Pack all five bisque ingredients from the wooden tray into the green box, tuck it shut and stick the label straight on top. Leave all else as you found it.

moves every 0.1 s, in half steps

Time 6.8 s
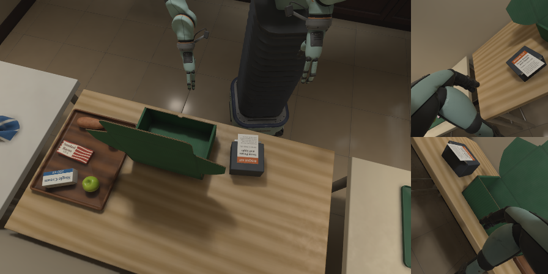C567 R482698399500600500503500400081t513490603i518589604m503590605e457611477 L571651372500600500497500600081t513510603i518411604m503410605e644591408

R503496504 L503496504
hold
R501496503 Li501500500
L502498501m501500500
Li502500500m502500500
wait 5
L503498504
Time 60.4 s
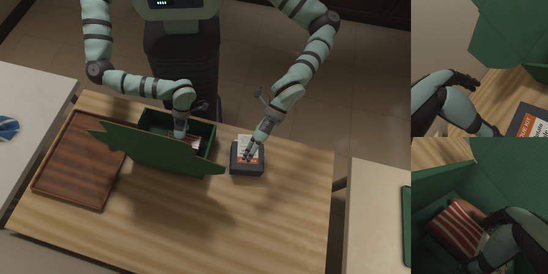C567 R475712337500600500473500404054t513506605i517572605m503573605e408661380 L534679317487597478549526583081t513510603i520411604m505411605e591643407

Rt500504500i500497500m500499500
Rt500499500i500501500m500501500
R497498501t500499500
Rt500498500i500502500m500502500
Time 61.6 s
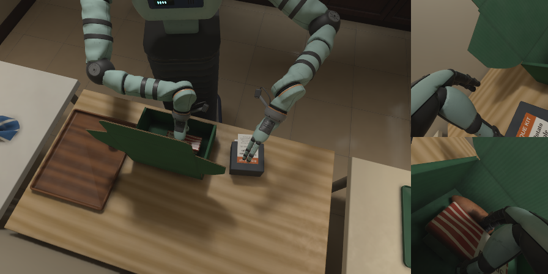C567 R474714337500600500473500404063t513501605i518577606m503577605e408662380 L534679317487597478549526583081t513510603i520411604m505411605e591643407

hold
R496496503
hold
hold
R497474501
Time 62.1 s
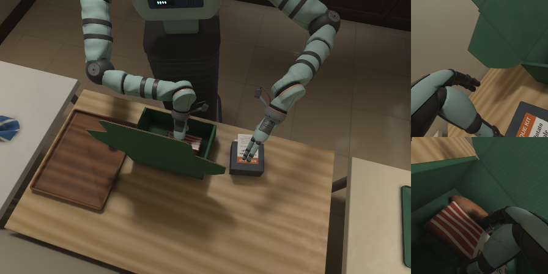C567 R474714337500600500473500404064t513501605i518577606m503577605e408662380 L534679317487597478549526583081t513510603i520411604m505411605e591643407

R497450501t500497500i500503500m500503500
R496438498t500493500i500507500m500507500
R490434498500502500500
R467438509500512500500e478482490
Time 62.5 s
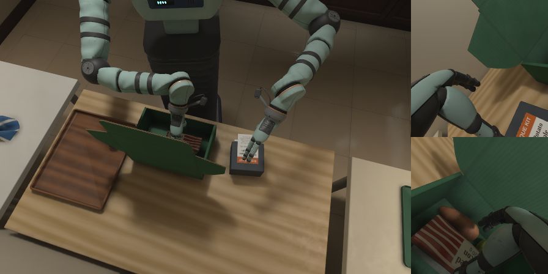C567 R473702336501600500472500404075t513495605i518584606m503583605e406658378 L534679317487597478549526583081t513510603i520411604m505411605e591643407

R441448523500520500500e460488496
R421466527500524500500
R408482525502526501500
R404490525501526503500
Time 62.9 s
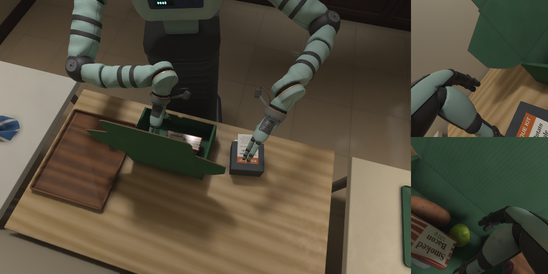C567 R455694342501600500454500411077t513494605i518584605m503584605e394657379 L534679317486597478549526583081t513510603i520411604m505411605e591643407

R402496525501524503500
R403496523502526501500
R403496518500526500500e427468519
R402502511499526502500e429460519
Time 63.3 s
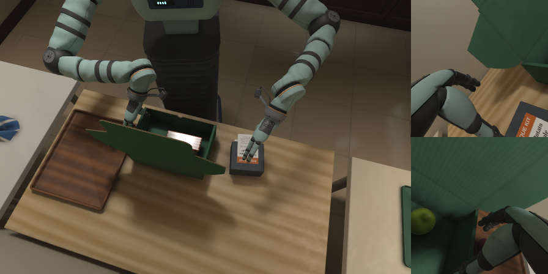C567 R436693345501600499440500420077t513494605i518584605m503584605e378653384 L534679317486597478549526583081t513510603i520411604m505411605e591643407

R400506501502526501500
R402510491502526501500
R406514484502524501500
R416518480500522500500e466508535
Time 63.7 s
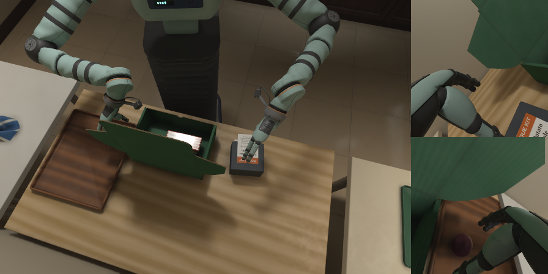C567 R412697342501600500424501434077t513494605i518584605m503584605e364649391 L534679317487597478549526583081t513510603i520411604m505411605e591643407

R427522481499520502500e478518532
R447524486499516502500
R466522493499512502500
R484512497
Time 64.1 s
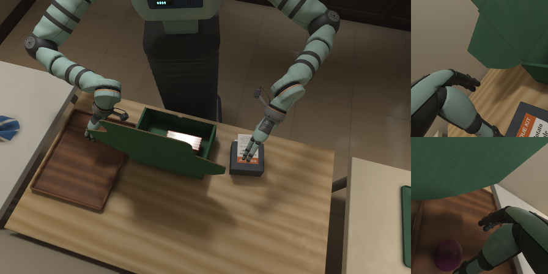C567 R402702339500600500418500443077t513494605i518584605m503584605e361651396 L534679317487597478549526583081t513510603i520411604m505411605e591643407

R497502501
R501498503
hold
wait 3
R502496501
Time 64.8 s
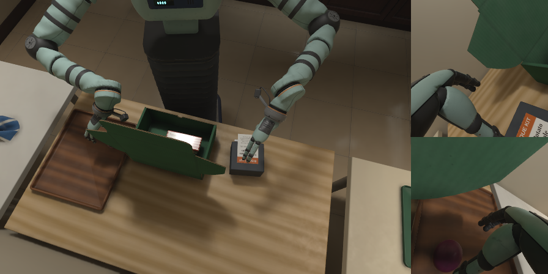C567 R402702339500600500418500443077t513494605i518584605m503584605e361652396 L534679317487597478549526583081t513510603i520411604m505411605e591643407

hold
R501498503
hold
hold
R505516504500502500500
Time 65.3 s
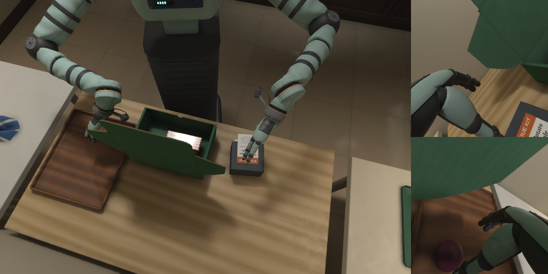C567 R402702339500600500418500443077t513494605i518584605m503584605e361652396 L534679317487597478549526583081t513510603i520411604m505411605e591643407

R511536505
R509548504
R505550504
R503544504
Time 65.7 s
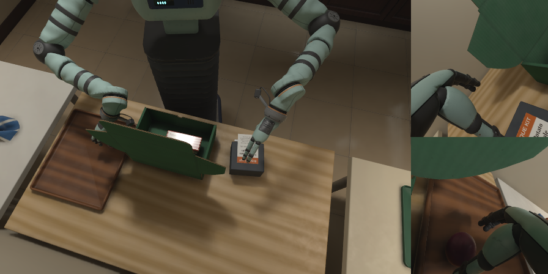C567 R404713340500600500417500444077t513494605i518584605m503584605e364657397 L534679317487597478549526583081t513510603i520411604m505411605e591643407

R501534503
R498526504
R499518502
R499508502
